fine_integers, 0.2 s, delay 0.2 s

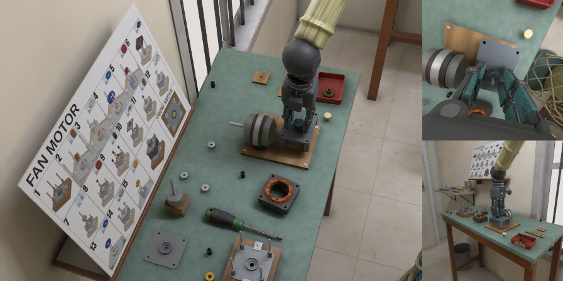R 649 -107 107, 0 0 -100, -100 0 0, 35. Camera 446 786 1278, 27 -53 -80, -93 -34 -9
64887,-10691,10651,22259,-22162,-70,3519

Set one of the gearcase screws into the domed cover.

65385,-11470,14497,22264,-22167,-64,1819
